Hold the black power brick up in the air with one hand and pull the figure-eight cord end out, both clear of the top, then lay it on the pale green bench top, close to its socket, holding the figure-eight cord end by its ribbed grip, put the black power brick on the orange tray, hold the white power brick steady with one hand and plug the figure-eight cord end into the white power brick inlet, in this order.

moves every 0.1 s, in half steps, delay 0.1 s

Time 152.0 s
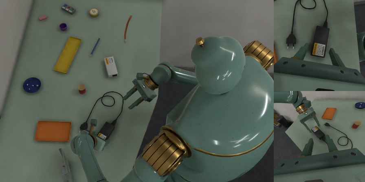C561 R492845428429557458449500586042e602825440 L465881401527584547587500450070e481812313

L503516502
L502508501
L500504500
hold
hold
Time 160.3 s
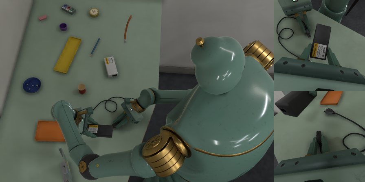C561 R479884419428556459450500587026e584824429 L459864402555584496492500400050e464802343

hold
hold
hold
R500492500 L497498501502504501500
R502482504500500500511 L496498502502510501500
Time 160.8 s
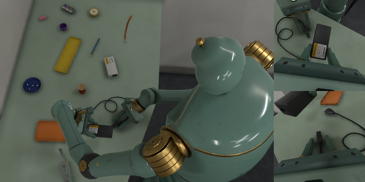C561 R479884419428556459450500587039e584824429 L459864402555583495491500400050e464801343

R512470515500498500500 L496498502501518503500
R526462526500496500538 L493496503501526503500
R542462546501494498500 L491496506501532503500
R555468562501490498500 L490498505501534503500
R563474572500488500500e551496554 L490498505501534503500
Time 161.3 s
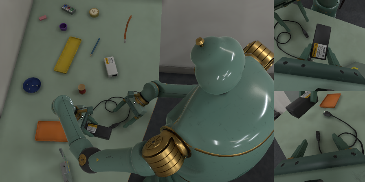C561 R486875427430557457447499585085e595825439 L457864403550585484468501405050e463799351

R567480577500488500500 L490496505502536504500
R570484579499488497500 L491496506502536504500
R571484582499488497500 L491498506501536503500
R571484582500488500500 L490498505501536503500
R569482581500488500500e541476551 L488496507501536503500
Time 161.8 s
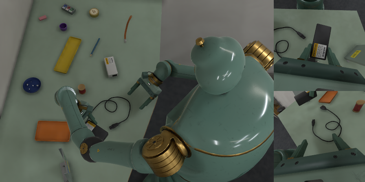C561 R505870449436559450438500579085e608820455 L454863404540586469438500422050e465797360

R569480581501488498500e536472547 L490498505501536503500
R569480578501488498500 L490498505502536501500
R567482577501490498500 L487498506502536501500
R565484573501490498500 L488498507502536501500
R555484562500490500500 L488498507502536501500
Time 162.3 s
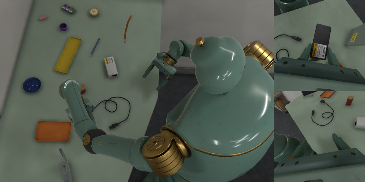C561 R524865470442560445431500572085e617812468 L450863406526587459415500448050e467796366

R546486551498492499500 L487498506501536503500
R532490535499494497500 L485500505501536503500
R519494522 L487500506500536500500
R508496510 L487498506500536500500
L484498506500536500500
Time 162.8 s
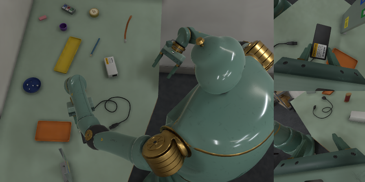C561 R532863481446560441427501568085e619807473 L447863407511588454403500477050e468796369

L482500505500536500500
L483500504499536502500
L483498504499536502500
L482498505500536500500
L481500504500536500500
